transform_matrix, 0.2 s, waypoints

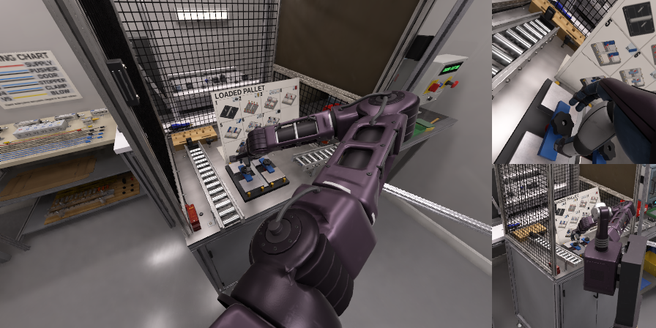R 319 -467 80, 0 0 -100, 73 -68 0, 51, tips 12 7 104, 20 71 105, 5 71 106, -8 34 55, -18 33 50. Base. Head -60 43. Camera 91 -76 516, 36 -63 -68, -87 -50 0
matrix: 0.679 0.734 0.001 0.319 0.734 -0.679 0.000 -0.467 0.001 0.001 -1.000 0.080; gripper: 0.051; thumb: 0.012 0.007 0.104; index: 0.020 0.071 0.105; middle: 0.005 0.071 0.106; ring: -0.008 0.034 0.055; little: -0.018 0.033 0.050
base: 0.000 0.000 0.000
head: -1.050 0.751

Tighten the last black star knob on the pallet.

matrix: 0.598 0.801 0.001 0.311 0.801 -0.598 0.001 -0.483 0.001 0.000 -1.000 0.101; middle: 0.005 0.071 0.105
